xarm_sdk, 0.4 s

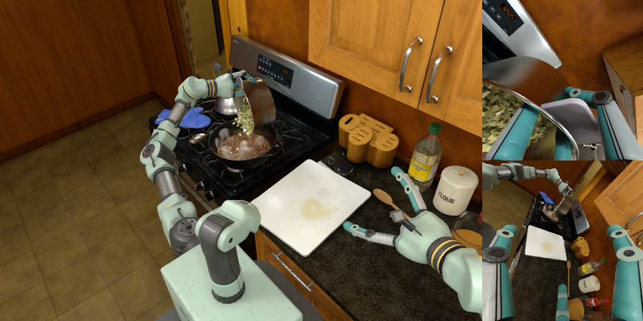R 348 -111 465, 29 91 -31, 95 -27 13, 142, tips 0 -82 147, 71 41 147, -71 41 147. L 584 645 355, 95 -24 -19, 18 -5 98, 0, tips 0 11 144, 5 -2 147, -4 -2 147. Camera -143 -381 1061, 40 65 -65, 80 -59 -9
right.set_servo_cartesian([348.0, -111.2, 464.8, 156.6, -70.6, 96.6])
right.set_gripper_position(850)
right.move_thumb(0.0, -81.8, 146.7)
right.move_index(70.7, 40.8, 146.7)
right.move_middle(-70.7, 40.8, 146.7)
left.set_servo_cartesian([583.7, 644.7, 355.1, 101.0, -0.3, 75.8])
left.set_gripper_position(0)
left.move_thumb(0.0, 11.1, 144.3)
left.move_index(5.4, -1.9, 147.4)
left.move_middle(-3.5, -2.2, 147.3)

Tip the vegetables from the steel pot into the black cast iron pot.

right.set_servo_cartesian([347.5, -111.9, 464.9, 156.4, -70.7, 96.8])
left.set_servo_cartesian([549.7, 659.1, 365.3, 86.9, -0.4, 81.0])
left.set_gripper_position(225)
left.move_thumb(0.0, -11.2, 128.9)
left.move_index(-29.7, 16.9, 114.0)
left.move_middle(31.1, 17.6, 112.7)
